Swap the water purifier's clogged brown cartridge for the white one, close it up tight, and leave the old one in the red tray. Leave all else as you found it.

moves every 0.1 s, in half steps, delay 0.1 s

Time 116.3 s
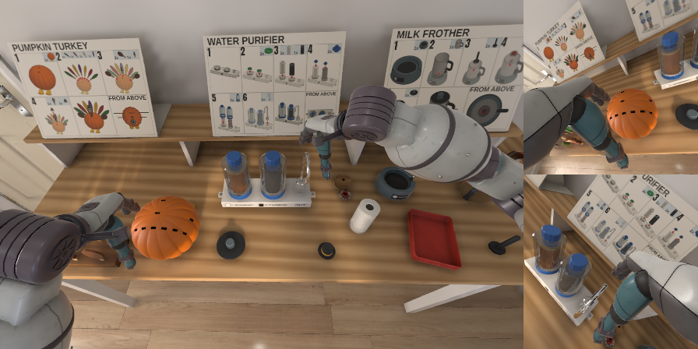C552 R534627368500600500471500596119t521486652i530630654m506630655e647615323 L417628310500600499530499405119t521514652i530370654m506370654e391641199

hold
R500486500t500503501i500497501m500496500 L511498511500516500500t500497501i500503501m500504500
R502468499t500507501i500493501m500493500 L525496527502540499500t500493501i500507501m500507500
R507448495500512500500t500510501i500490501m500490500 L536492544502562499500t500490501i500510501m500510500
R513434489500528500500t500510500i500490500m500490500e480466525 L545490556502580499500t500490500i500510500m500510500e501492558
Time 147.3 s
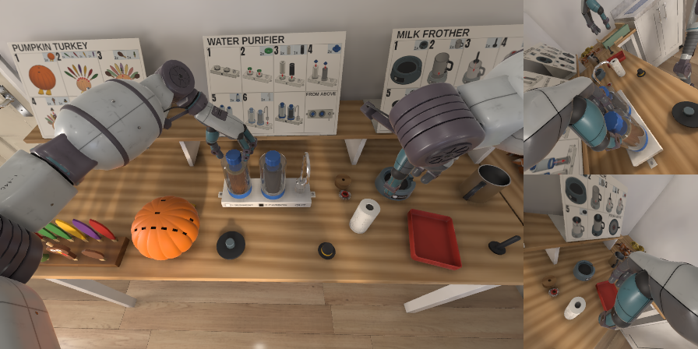C552 R577608329500600500589500546072t521512653i530604655m506605655e663536315 L472629372501600501402500519056t522480653i530404655m506403655e402571277

L503500503498600505500t500499500i500502500m500501500e595482580
L504500500498600505500t500495500i500506500m500505500
L504496500500598504500t500492500i500509500m500508500e584480558
L502500499497568503500t500490500i500510500m500510500
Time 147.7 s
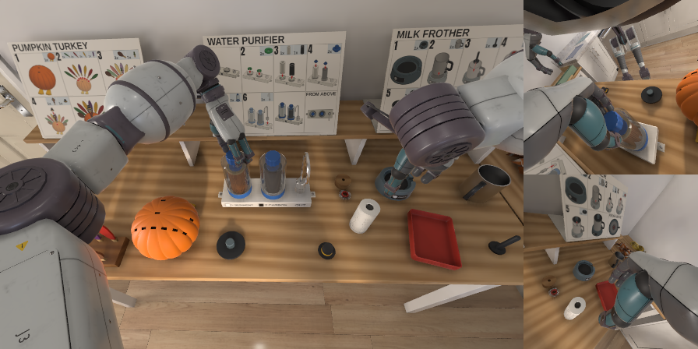C552 R577608329500600500589500546072t521512653i530604655m506605655e663536315 L473630373501600501441500581050t522477653i530408655m506407655e420570293

L500498500497524503500t499489500i500510500m500510500
L497502499499470503500t499502500i500501499
L497500499499426503500t500491498i500509498m500501499e449504468
L496500500498406501500t502478494i499516495m501503497
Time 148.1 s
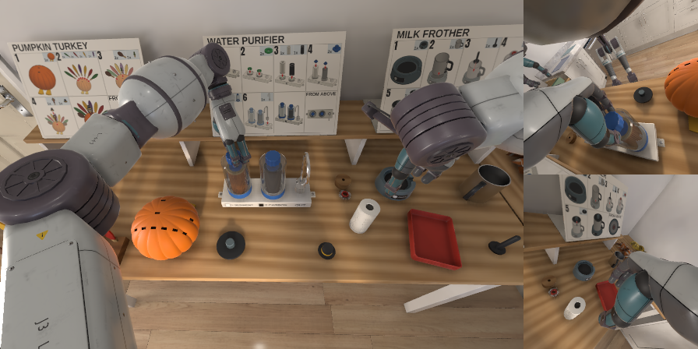C552 R577608329500600500589500546072t521512653i530604655m506605655e663536315 L473629372499600500437499577040t520474654i530412655m505416655e422569294

L496498500499400498500t505466490i499523493m501507496e416500436
L497496499501398497500t505469491
L497496499501398497500e410490416
L497494497502400495500t505470491m500508498
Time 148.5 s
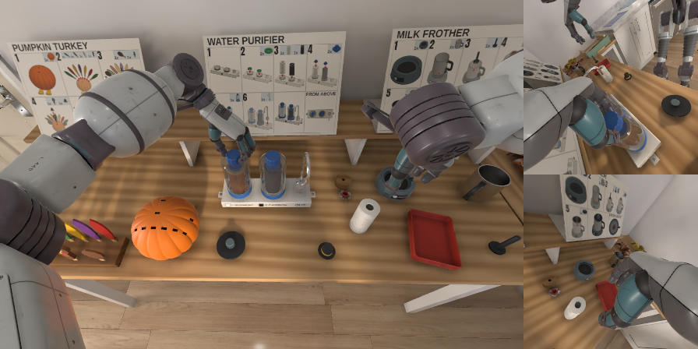C552 R577608329500600500589500546072t521512653i530604655m506605655e663536315 L473630373498600499403498522037t520472653i530413655m506415653e409569283

L499494496503404497500e431466421
L499494498503412497500
L499494498503422497500e462454444
L501494497503430497500
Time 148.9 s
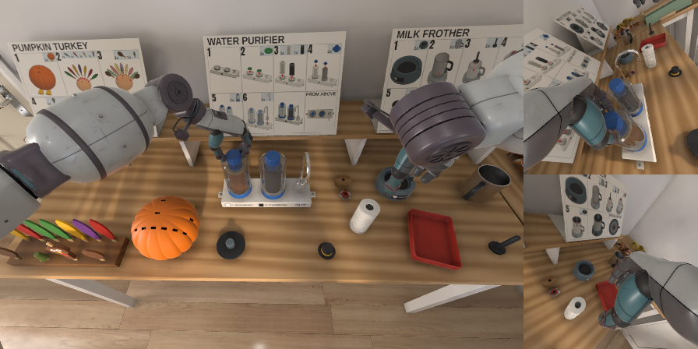C552 R577608329500600500589500546072t521512653i530604655m506605655e663536315 L473630372499600499411498455037t520471653i530412655m505415654e395562268

L501492497503436497500e489436470
L501492497502442499500t506470491
L503492497502446499500
L503492497502446499500
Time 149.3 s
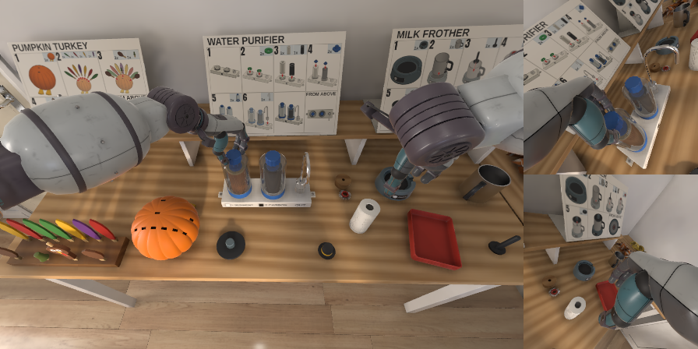C552 R577608330500600500589500546072t521512653i530604655m506605655e663536315 L473630372500600499441499420037t521471653i530412655m505415654e393550262

L503492497502444499500e503480497
L503492497502444499500e496518501
L503492497502444499500e493544509
Re500500500 L503494497500434500500e501552519
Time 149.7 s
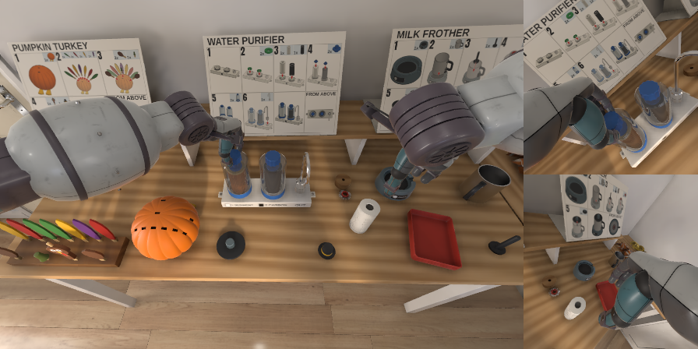C552 R577608330500600500589500546072t521512653i530604655m506605655e663537315 L473630372500600499484500401037t520471653i530412655m505415654e393549262

L504494499500422500500
L504494499501414502500
L504494500499406503500e554484563
L504494500499400503500
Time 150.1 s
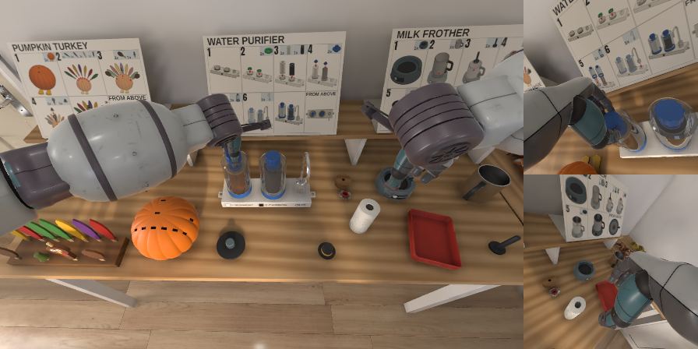C552 R577608329500600500589500546072t521512653i530604655m506605655e663536315 L473629372501600500545499411037t521471653i530412655m505415654e399552271

L504494500499400503500e573490575
L503494501498400501500
L503494501498398501500e583500573
L504494500497398503500e596458566
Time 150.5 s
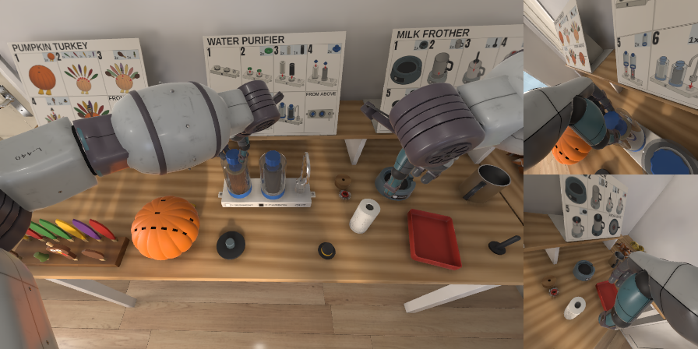C552 R577608329500600500589500546072t521512653i530604655m506605655e663536315 L473629372502600501591498458037t522471653i530412655m505416654e410552283

L504496500497400503500t506470491i499524493e608420558
Re499492498 L503496501496400501500e606424547
L501496502496400501500e595444537
L498496501498414501500e571472529
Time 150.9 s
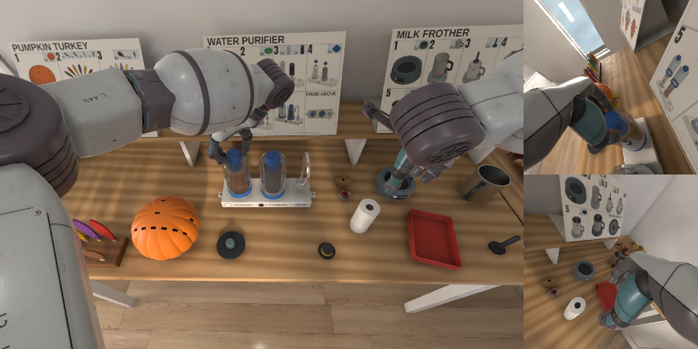C552 R577608329500600500589500546072t521512653i530604655m506605655e663535315 L473629372501600501595499531037t524472653i530412655m505416653e431540295

L499494503498452501500
hold
hold
Lt502470491m501505498
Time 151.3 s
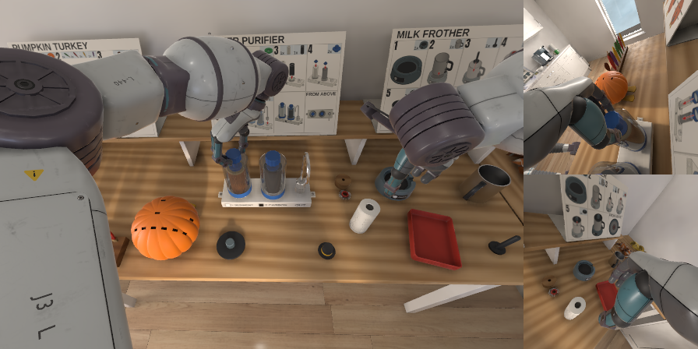C552 R577608330500600500589500546072t521512653i530604655m506605655e663536315 L473628372500600500581500558037t524472653i530412655m505417653e440537298

R493500503500496500500 L502492499
R471502513500488500500e474472510 L502476499
R443502524500480500500e450458521 L500456500500504500500
R418502531500472500500e432466535 L496432500500514500500
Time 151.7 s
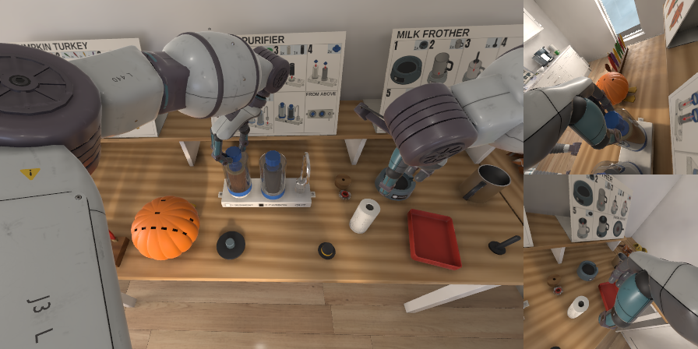C552 R571608332500600500585500553072t521512653i530604655m506605655e657531318 L473623372500600500582500557037t523472653i530412655m505416654e440535298

R401502538500464500500e424480542 L496412500500526500500
R390502544501460502500e419484541 L500392500502536499500e503414463
R387504545501458502500e419488540 L504384499500544500500e505402451
R387504545501458502500e421492534 L503376497500548500500e498410449
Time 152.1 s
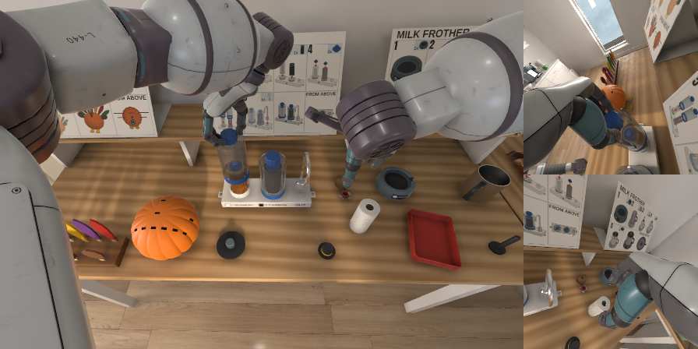C552 R551609340501600499569500572072t521512653i530604655m506605655e644527325 L473605373500600500592500539037t523472653i530412655m506416654e439524293

R387506545501458504500e426498530 L484392491500548500500e472434442
R383504547501458504500e431502526 L444424483502548499500e434454429
R381504547501458504500m500499500e433506526 L406456474502548499500e398486419
R381504547503458503500e436506522 L387482466502548499500t501470491
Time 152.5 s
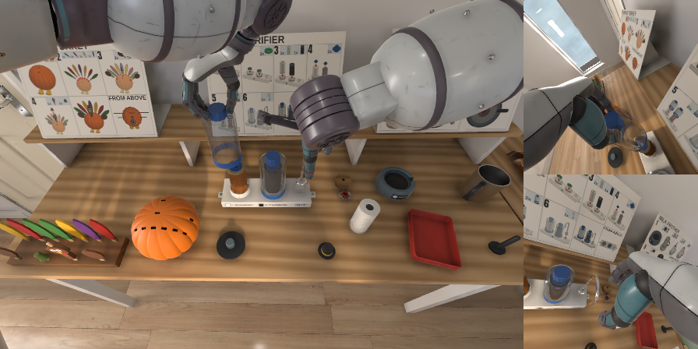C552 R527610350501600499543501590072t521512653i530604655m506605655e626526332 L466585370500600500600500503037t523472653i530412655m506416654e433508280

R382506545503456503500e442528527 L383498461500548500500
R385504546501456504500e443534526 L387498462501548502500
R389510546501458504500e439524521 L390498463503546501500
R391518546501458504500e441524518 L390498463502546499500
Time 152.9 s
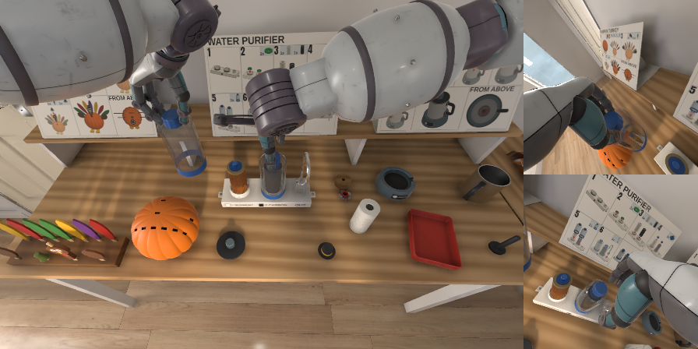C552 R498611362501600499509501600072t522512653i530604655m506604655e608531338 L438584361499600500593500463037t522471653i530412655m505415654e403512253

R392530543501458504500e445534519 L385500462502548499500
R400544540501460504500e447540518 L385502462502546499500
R415552536501464504500 L388500465502544499500e419580394
R445562525501470504500 L393500466500544500500e423606405
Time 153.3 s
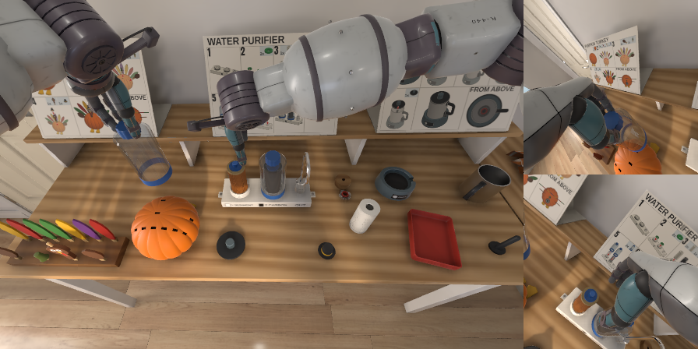C552 R478618369501600499482501598072t522512653i530604655m506604655e597536341 L416584354500600500577500436037t522471653i530412655m505415654e389520234

R471564513501476504500 L397502466500542500500e437608413
R489550506 L412500471502536499500
R499532503 L429498476502530499500
R502518499 L450496481500522500500
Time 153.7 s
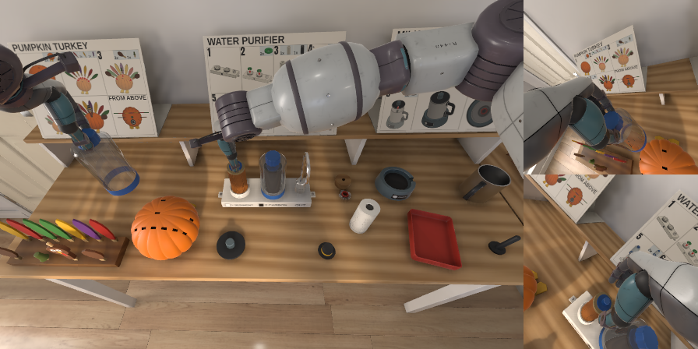C552 R472630372501600500468500595072t522512653i530604655m506604655e593544343 L396585347500600500554500416037t521471653i530412655m505415654e376540216

R504510500 L465500488500514500500
R503504501
L496500500500502500500
hold
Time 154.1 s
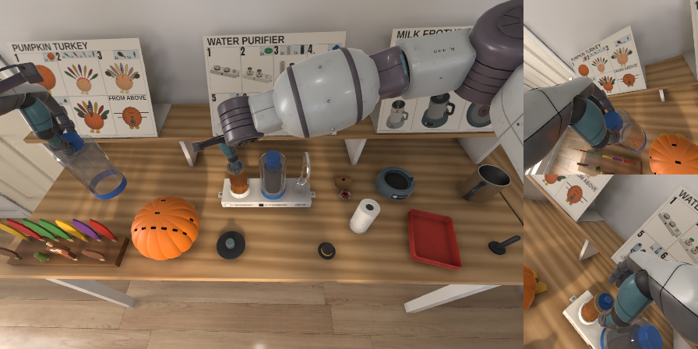C552 R472632372500600500469500595072t522512653i530604655m506604655e593546344 L389585345500600500546500411037t521471653i530412655m505415654e374544210

hold
R501522504
R504544509
R504562509e496530506 L501500502
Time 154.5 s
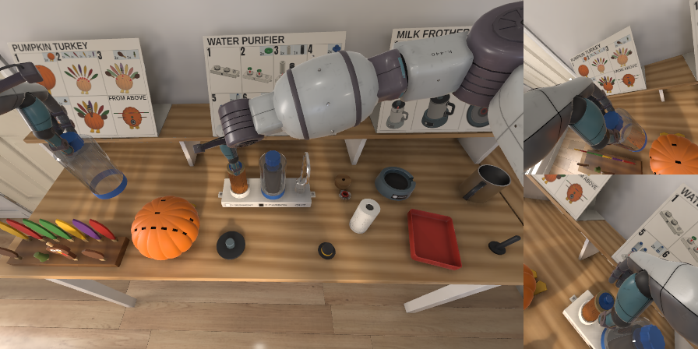C552 R473635373500600500469500595072t522512653i530604655m506604655e593547344 L389584345500600500546500411037t521471653i530412655m505415654e374544210

R501564508e491530505
R501554502e493528505
R502538499
R499514498 Lt504470491
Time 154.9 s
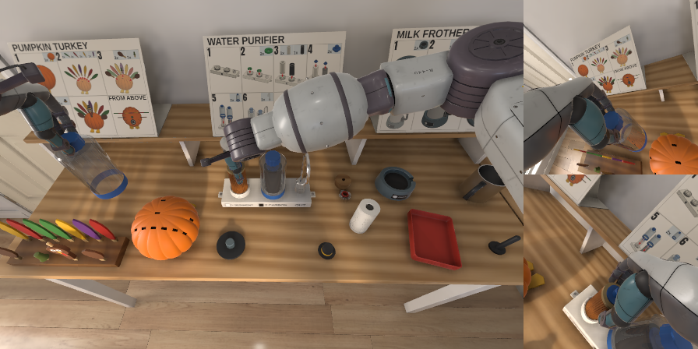C552 R473647374500600500469500595072t522512653i530604655m506604655e591554345 L389585345500600500546500411037t521471653i530412655m505415654e374544210

R499506498
hold
Rt500502500i500499500m500498500
Rt500505500i500496500m500495500
Rt500508500i500492500m500492500
